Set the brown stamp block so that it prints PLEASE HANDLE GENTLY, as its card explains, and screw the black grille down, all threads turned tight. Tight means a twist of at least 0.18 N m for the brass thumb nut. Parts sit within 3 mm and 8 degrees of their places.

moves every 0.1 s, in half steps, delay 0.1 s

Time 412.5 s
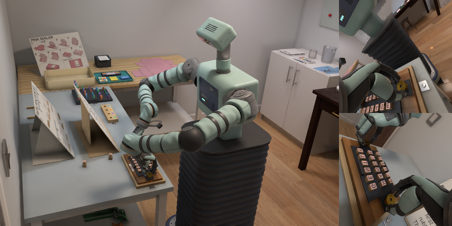C526 R472728613499600501440501420029t511518605i520560605m505559605e480679706 L491728568500600499438499421029t515481605i521440606m505441605e532655518

R500496500499396497500t501500500 L503498499502396501500
R497494501499400497500 L503498499502398501500
R497494501499408497500 L501498498499406502500
R500494500497414497500 L502498501499412502500e505434493
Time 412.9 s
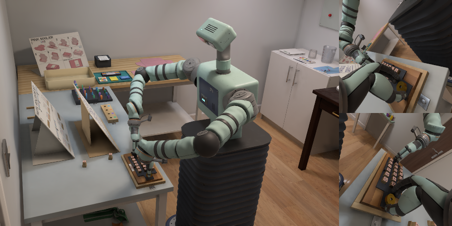C526 R472728614499600502513502401030t512518605i520560605m505560605e473664706 L491728567501600499511499401030t513482605i520439606m505440605e544651507

R503494499497424497500 L502496501501424503500
R503496499498438499500 L507494505504442501500e500470500
R502498501500448500500 L508496507503452499500e535544477
R503496499502452501500 L504498501500452500500e547576474
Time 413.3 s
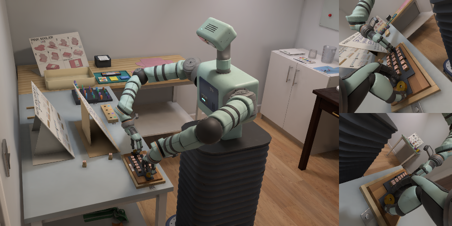C526 R472728613500600500564500424030t512518605i520560605m505560605e471665698 L491728568500600500563499422030t513482605i520439606m505440605e544640506

R503496499502446501500 L501498496499444502500
R502496501502426501500 L501498498499424502500
R502498501500406500500 L500496500499406502500
R502498501501400498500 L500496500499398502500
